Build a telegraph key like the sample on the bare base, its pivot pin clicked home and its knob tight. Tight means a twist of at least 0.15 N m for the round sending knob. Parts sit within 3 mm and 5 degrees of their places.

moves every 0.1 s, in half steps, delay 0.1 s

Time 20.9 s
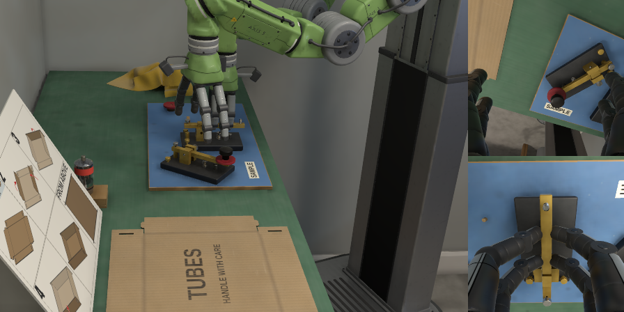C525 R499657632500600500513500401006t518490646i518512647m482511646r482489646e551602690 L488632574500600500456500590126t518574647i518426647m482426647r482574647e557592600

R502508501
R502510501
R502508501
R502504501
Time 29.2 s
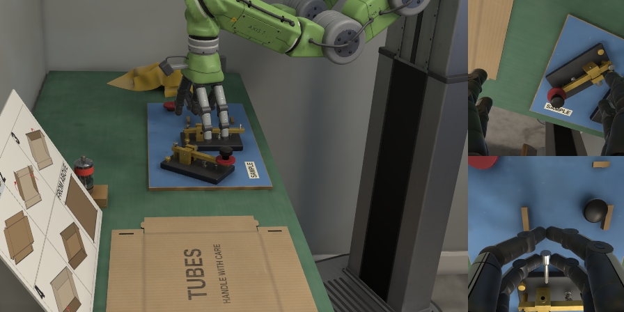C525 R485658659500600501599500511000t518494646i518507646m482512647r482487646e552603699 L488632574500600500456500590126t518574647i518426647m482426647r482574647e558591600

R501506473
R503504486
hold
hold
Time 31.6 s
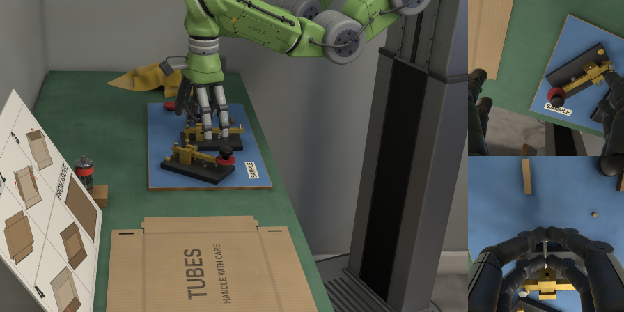C525 R486660647500600500599500511000t518494646i518507646m482507645r482492645e547602693 L488632574500600500456500590126t518574647i518426647m482426647r482574647e558591600

hold
hold
R501500507t500501499i500498499m500501500r500500501
R498502512t500495500i500504500m500506501r500495501
R498502515t500488501i500511501m500512502r500490502
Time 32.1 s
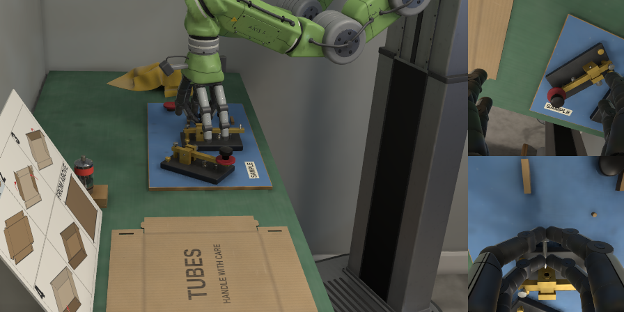C525 R485660647500600500599500511000t518494646i518507646m482507645r482492645e548602693 L488632574500600500456500590126t518574647i518426647m482426647r482574647e558591600

R498502515t500487501i500513501m500513501r500488501
R498502515
R498502515500502500500
hold
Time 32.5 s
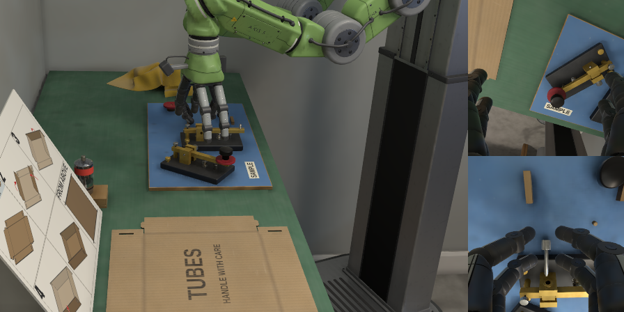C525 R485660650500600500599500511023t518481647i518519647m482520646r482481647e548603694 L488632574500600500456500590126t518574647i518426647m482426647r482574647e558591600

Rt500499500
R502500501
hold
hold
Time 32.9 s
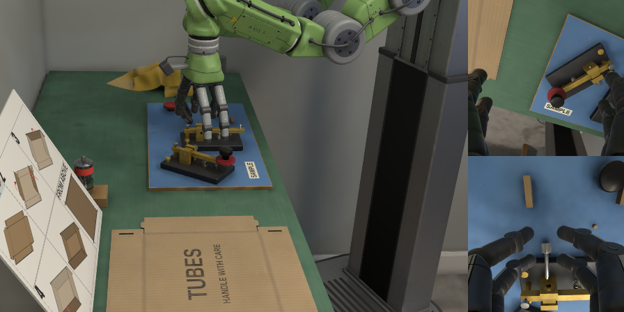C525 R485661651500600500599500510025t518480647i518520647m482521646r482480647e548603695 L488632574500600500456500590126t518574647i518426647m482426647r482574647e558591600

R502498501
hold
R502506501
R502516501
R502522501
R502522501
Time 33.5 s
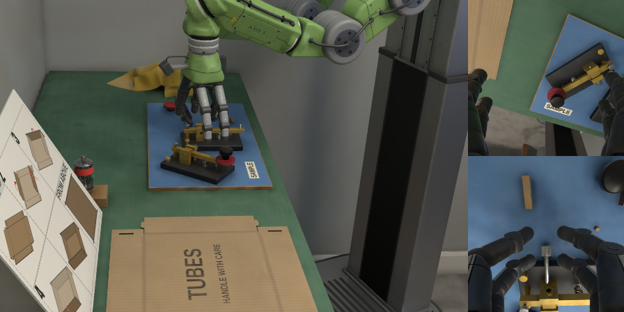C525 R485663651500600500599500510025t518479647i518520647m482521646r482479647e548603695 L488632574500600500456500590126t518574647i518426647m482426647r482574647e558591600

R502522501
R502516501
R502508501
R502502501
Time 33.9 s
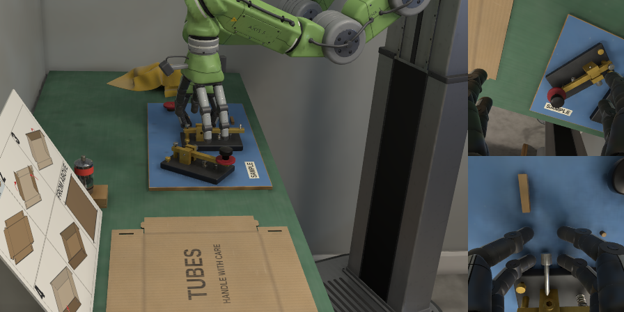C525 R485667651500600500599500510025t518479647i518520647m482521646r482479647e548604695 L488632574500600500456500590126t518574647i518426647m482426647r482574647e558591600

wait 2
Rt500503500i500497500m500498500r500503500
Rt500506500i500495500m500496500r500505500
Ri500495500m500496500
Rt500506500i500495500m500496500r500505500
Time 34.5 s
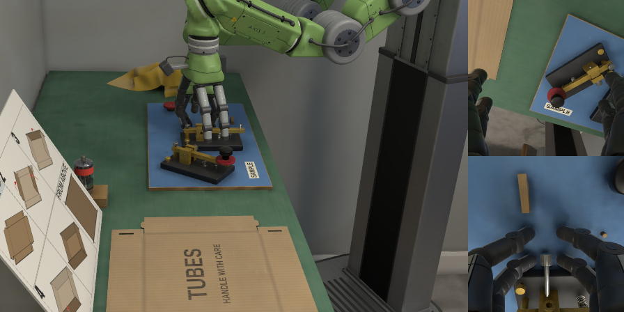C525 R485667651500600500599500510021t518482647i518518647m482519646r482481647e548604695 L488632574500600500456500590126t518574647i518426647m482426647r482574647e558591600

Rt500505500i500495500m500496500r500505500
Rt500505500i500495500m500496500r500505500
Rt500505500i500495500m500496500r500505500
Rt500505500i500494500m500495500r500501500
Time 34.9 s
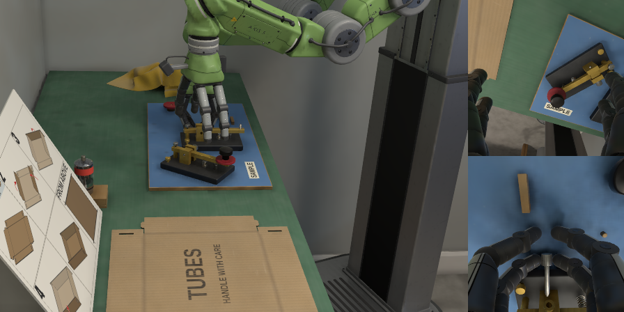C525 R485667651500600500599500510008t518489647i518513647m482515646r482487647e548604695 L488632574500600500456500590126t518574647i518426647m482426647r482574647e558591600

Rt500505500i500494500m500501500
Rt500504500i500494500m500501500
Rt500502499i500496498m500495498r500507498
Rt500505496i500492495m500489496r500512495
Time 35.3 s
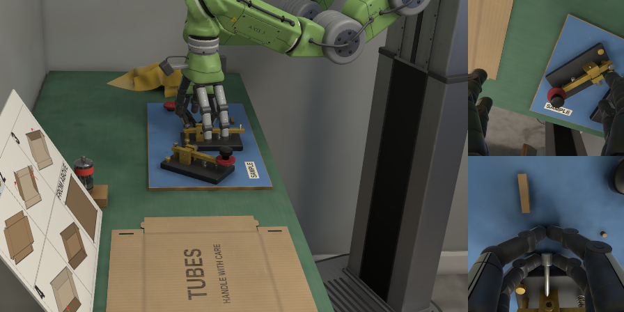C525 R485667651500600500599500510000t518494647i518508647m482515647r482487647e548604695 L488632574500600500456500590126t518574647i518426647m482426647r482574647e558591600

Rt500503498i500496497m500493498r500507498
Rr500506498
Rt500502499
hold
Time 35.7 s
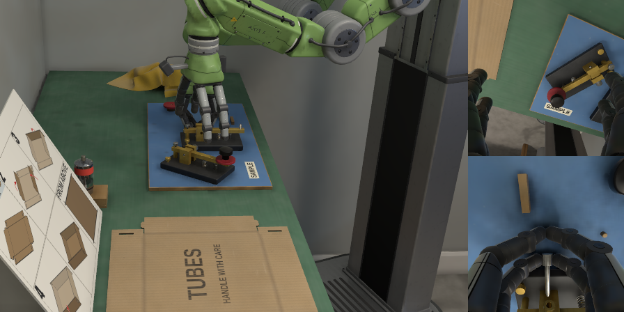C525 R485667651500600500599500510000t518494646i518507646m482514647r482488647e548604695 L488632574500600500456500590126t518574647i518426647m482426647r482574647e558591600

hold
R502496501504500500500
R501494503508500502500
R501488503514500503500
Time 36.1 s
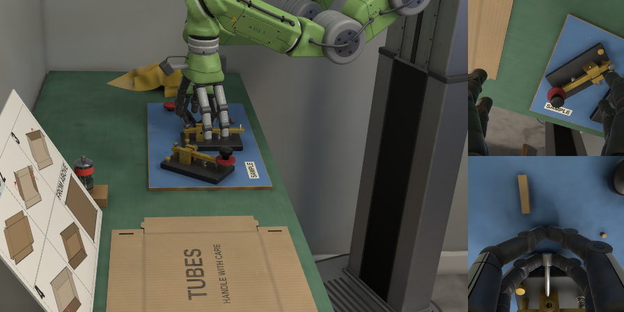C525 R485667651500600502599500510000t518494646i518507646m482514647r482488647e548604695 L488632574500600500456500590126t518574647i518426647m482426647r482574647e558591600

R501484503520500502500
R502480501526498503500
R502480501530498503500
R501478498530498503500
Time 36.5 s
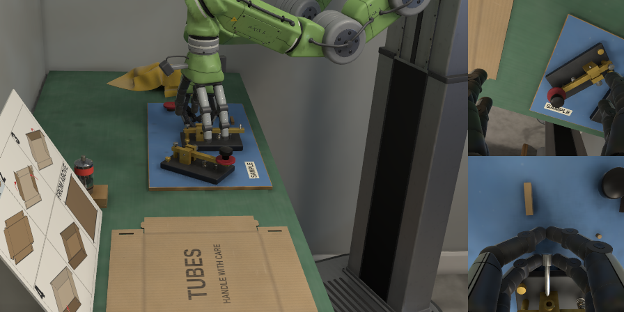C525 R484664652498599517599500511000t518494646i518507646m482514647r482488647e546602691 L488632574500600500456500590126t518574647i518426647m482426647r482574647e558591600

R504480497530500503500
R503480495528500504500
R503482495526500503500
R502486497518498501500
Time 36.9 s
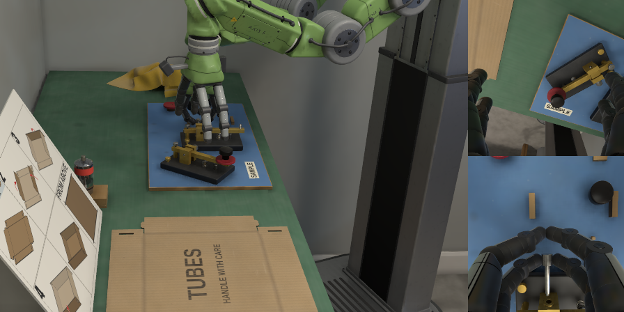C525 R484660652495593537599500512000t518494646i518507646m482514647r482488647e543598684 L488632574500600500456500590126t518574647i518426647m482426647r482574647e558591600

R503492499511498501500
R503496499
R502498501502500501500
hold
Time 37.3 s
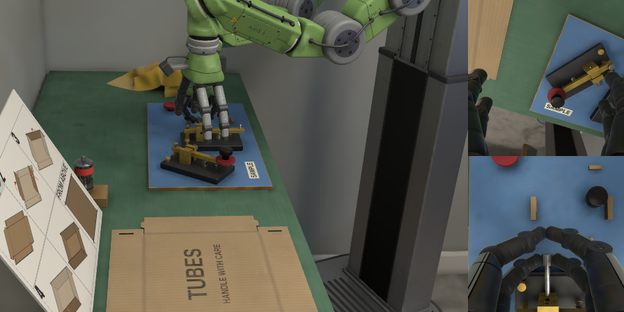C525 R484658651494590543599500512000t518494646i518507646m482514647r482488647e541595680 L488632573500600500456500590126t518574647i518426647m482426647r482574647e558591600

hold
R502498501498500499500
R502498501496502500500
R503498499496502500500
R504498497496500500500
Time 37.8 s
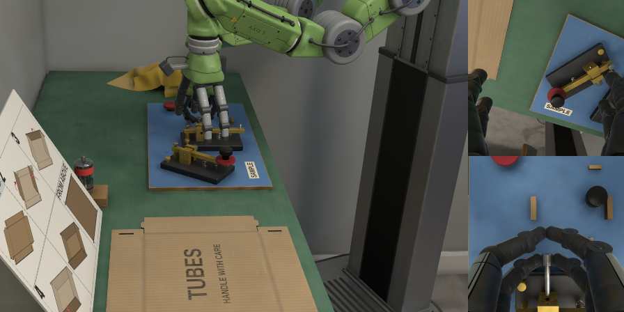C525 R485659651495590542599500512000t518494646i518507646m482514647r482488647e541595680 L488632574500600500456500590126t518574647i518426647m482426647r482574647e558591600

R505498496
R503500495
R503500495
R502498497
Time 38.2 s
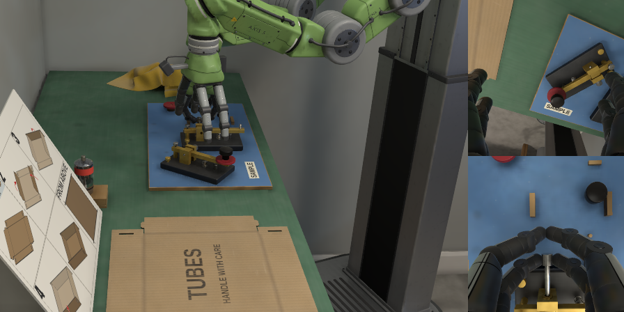C525 R485659650495591541599500512000t518494646i518507646m482514647r482488647e542596680 L488632574500600500456500590126t518574647i518426647m482426647r482574647e558591600

R501498498
hold
R502498501
hold
hold
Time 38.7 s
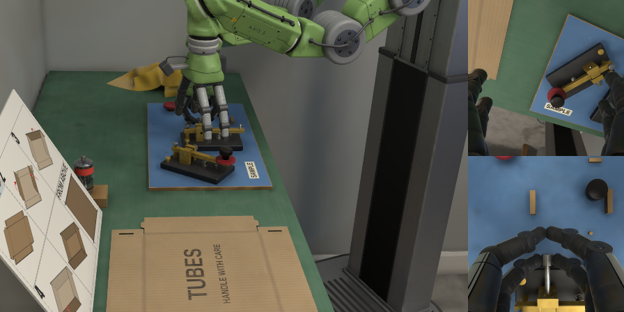C525 R485659649495591541599500512000t518494646i518507646m482514647r482488647e541595680 L488632574500600500456500590126t518574647i518426647m482426647r482574647e558591600

hold
R502498497
R502498492
R504498489
R504498489
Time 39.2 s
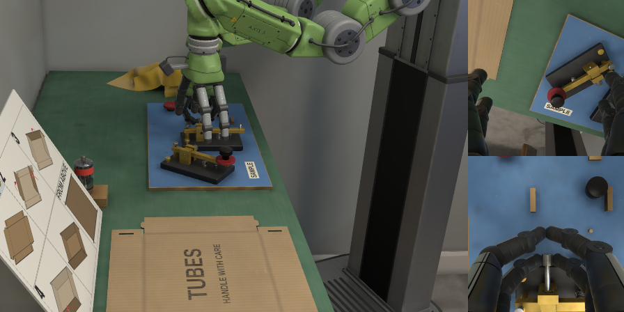C525 R485658648495591541599500512000t518494646i518507646m482514647r482488647e541595679 L488632574500600500456500590126t518574647i518426647m482426647r482574647e558591600

R504498489
R503498490
hold
hold
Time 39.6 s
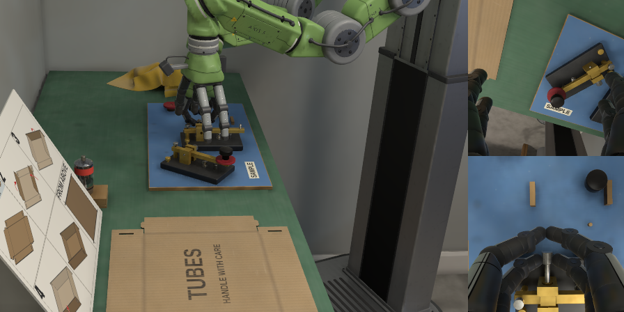C525 R485658646495591541599500512000t518494646i518507646m482514647r482488647e540595678 L488632574500600500456500590126t518574647i518426647m482426647r482574647e558591600

hold
Rt500498500i500501500m500497499r500502499
Rt500482502i500518502m500513501r500486501
Rt500467502i500536501m500530500r500469500
Rt500464501i500540500m500534500r500464500
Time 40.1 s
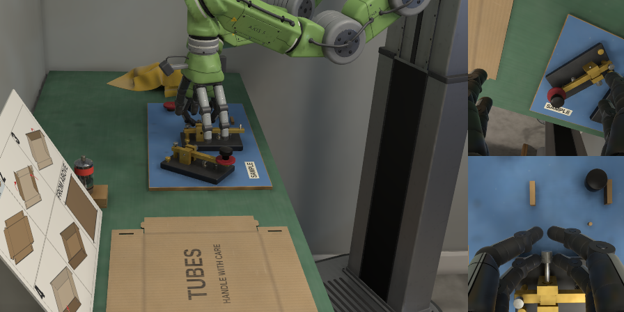C525 R485658646495591541599500512014t518485647i518514647m482518647r482483647e540595677 L488632574500600500456500590126t518574647i518426647m482426647r482574647e558591600

Rt500472499m500526499r500473499
hold
hold
hold
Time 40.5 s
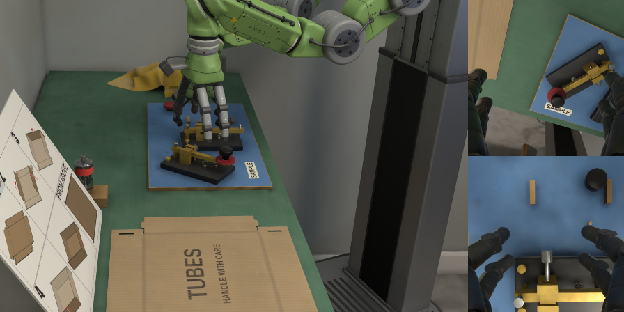C525 R485658646495591541599500512081t518451647i518548647m482548647r482452647e540595677 L488632573500600500456500590126t518574647i518426647m482426647r482574647e558591600

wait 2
R502492501
R502480501
R502470501496494500500
R504464497489484499500
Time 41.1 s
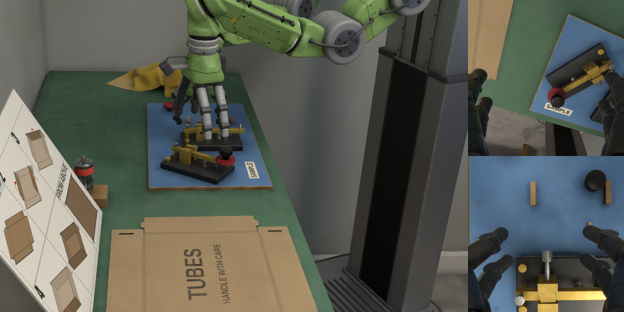C525 R485657646495591541599500512083t518450647i518549646m482549647r482451647e540594678 L488632573500600500456500590126t518574647i518426647m482426647r482574647e558591600

R506468497484470496500
R507482495481460494500
R507496495477454492500
R506500494476452489500
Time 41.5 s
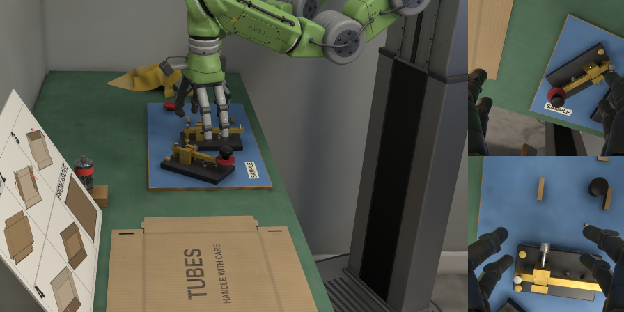C525 R486651644491595529595500531083t518450647i518549646m482549647r482451647e545595683 L488632574500600500456500590126t518574647i518426647m482426647r482574647e558591600

R504498493477452487500
R504498493478454486500
R504500493479454484500
R504498493480454482500
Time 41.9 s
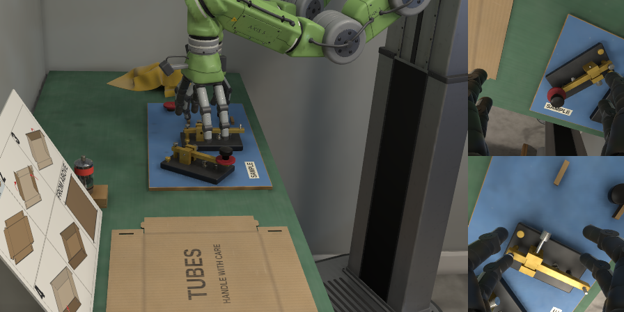C525 R487651642492599510579500561083t518450647i518549646m482549647r482451647e547597689 L488632574500600500456500590126t518574647i518426647m482426647r482574647e558591600

R504498493482454479500
R505498491485452478500
R503500490485452478500
R503500490488452477500
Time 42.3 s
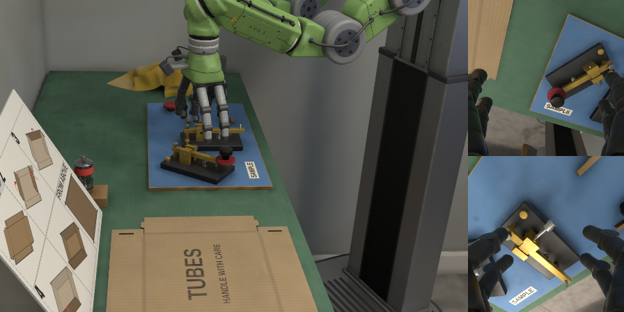C525 R488651640506600497554499584083t518450647i518549646m482549647r482451647e544596690 L488632574500600500456500590126t518574647i518426647m482426647r482574647e558591600

R503498490490454476500
R503498490491454475500
R503500490494454474500
R503502490496458477500
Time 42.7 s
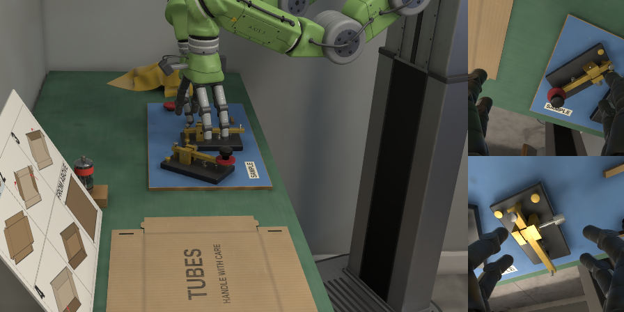C525 R489651637525597494523500597083t518450647i518549646m482549647r482451647e536591686 L488632574500600500456500590126t518574647i518426647m482426647r482574647e558591600

R504508493498470483500
R504522497499484493500
R502530501499494497500
R503528502
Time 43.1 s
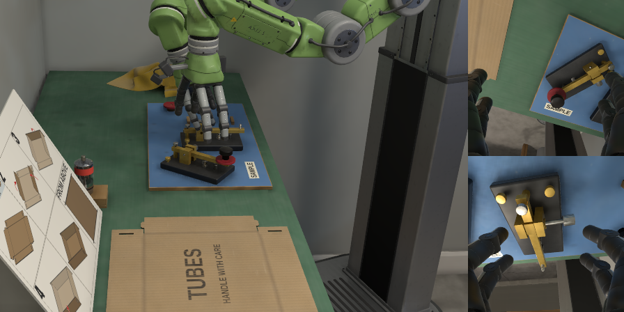C525 R489654636538593500500500600083t518450647i518549646m482549647r482451647e529586680 L488632573500600500456500590126t518574647i518426647m482426647r482574647e558591600

R503518502
R502508501
hold
hold
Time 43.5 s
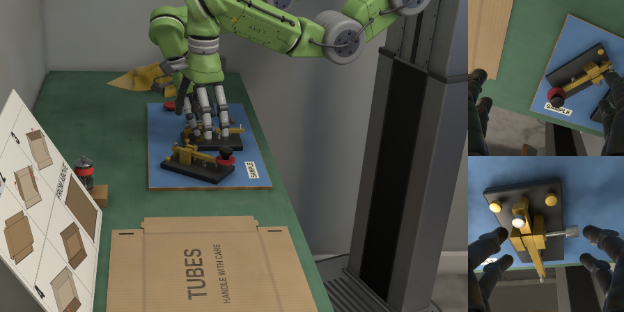C525 R489658636538592500499500600083t518450647i518549646m482549647r482451647e528587680 L488632574500600500456500590126t518574647i518426647m482426647r482574647e558591600

hold
Rt500507500i500494500m500495500r500505500
Rt500512500i500488500m500489500r500510500
Rt500512500i500488500m500488500r500511500
Ri500488500m500488500r500511500
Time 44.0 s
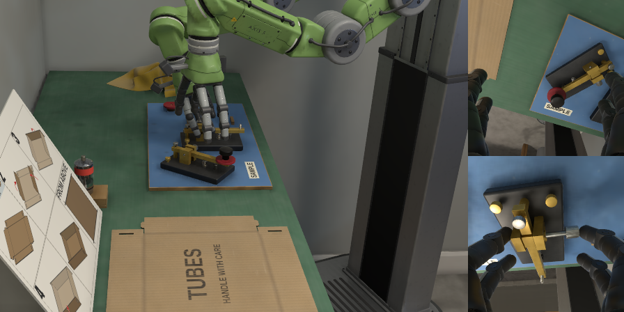C525 R489658636538593500500500600070t518457647i518543647m482543647r482457647e528587680 L488632574500600500456500590126t518574647i518426647m482426647r482574647e558591600

Rt500494499i500501500m500488500r500512500
Ri500501500m500489500r500512500
Rt500507499i500491499m500493498r500508498
Rt500521497i500474495m500481494r500519494
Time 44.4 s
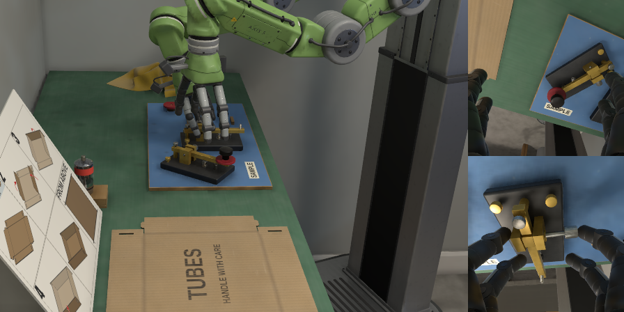C525 R489658636538593500500500600074t518453646i518543647m482530647r482470647e528587680 L488632574500600500456500590126t518574647i518426647m482426647r482574647e558591600

Rt500532494i500459489m500470488r500530488
Rt500531492i500460487m500470487r500529487
Rt500536490i500460486m500477490r500523490
Rt500536490i500467488m500488496r500512496
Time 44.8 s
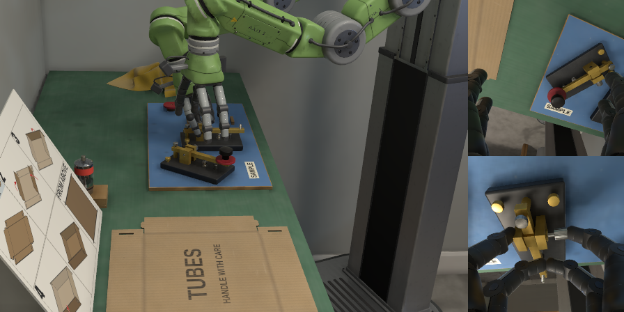C525 R490659635538592500499500600049t519462646i518527645m482505638r482494638e528587680 L488632573500600500456500590126t518574647i518426647m482426647r482574647e558591600

Rt500535489i500472489m500489496r500511496
Rt500528492i500477491m500492497r500508497
Rt500523494i500482494m500497499r500503499
Rt500522495i500485495m500499500r500501500
Rt500521495i500486495r500501500
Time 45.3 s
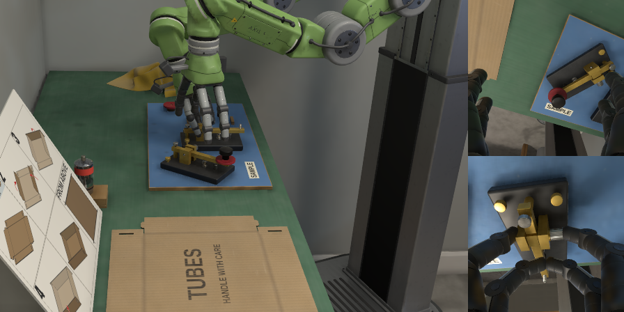C525 R490659635538592500499501600044t519464646i518524645m482506639r482494640e528588680 L488632573500600500456500590126t518574647i518426647m482426647r482574647e558591600

R499498506t499520496i500487496m500500501r500500501
R500498504i500488496
R501498503t499519496m500501500r500499500
R502498501t500518496i500488497
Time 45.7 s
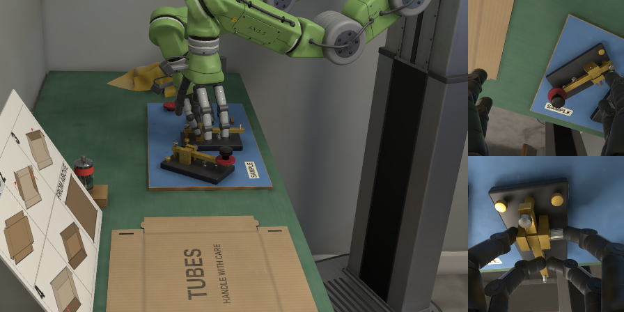C525 R489658635538592500499501600045t518465646i518525645m482507641r482493641e528587680 L488632573500600500456500590126t518574647i518426647m482426647r482574647e558591600

R502498501t500516496i500488497m500502500r500498500
R502498501t500515497i500489497m500503501r500497501
R501498498t500514497i500489497m500504501r500496501
R501498498m500503501r500497501
